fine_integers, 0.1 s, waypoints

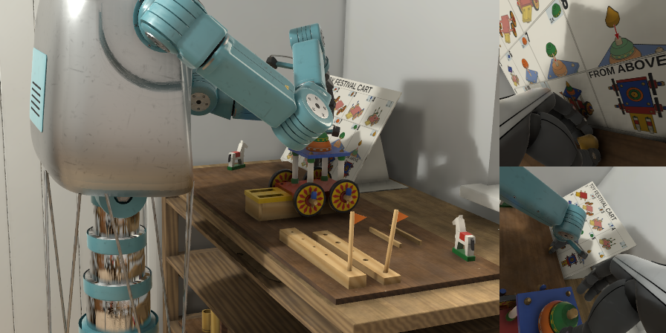R 488 26 988, 2 0 -100, 77 64 1, 50, tips 15 14 125, 21 79 125, 4 80 125. L 627 285 788, 1 0 -100, -64 -77 -1, 18, tips 15 -29 124, 21 -62 125, 4 -62 125. Base. Camera -366 -1599 1307, 38 90 -23, 92 -38 2
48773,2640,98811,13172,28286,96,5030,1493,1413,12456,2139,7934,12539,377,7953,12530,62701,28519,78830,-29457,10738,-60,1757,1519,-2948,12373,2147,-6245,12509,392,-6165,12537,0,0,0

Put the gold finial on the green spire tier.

49131,1732,99006,13175,28283,84,5101,1420,1320,12456,2135,7967,12540,382,7995,12525,62527,28210,80479,-29445,10878,47,349,1626,-3986,12052,2089,-5510,12301,426,-5803,12333,-46,-56,-1
